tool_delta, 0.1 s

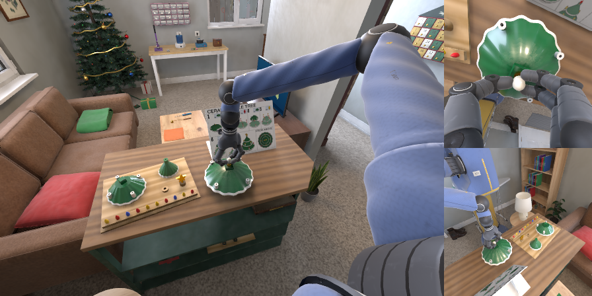R 32 639 640, 0 100 -1, 85 1 53, 10, tips 0 -19 158, 15 14 160, -15 14 160. Camera 779, 0 65 76, 100 0 0

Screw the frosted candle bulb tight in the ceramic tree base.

R501500500500500549490t500505498i500494498m500494498
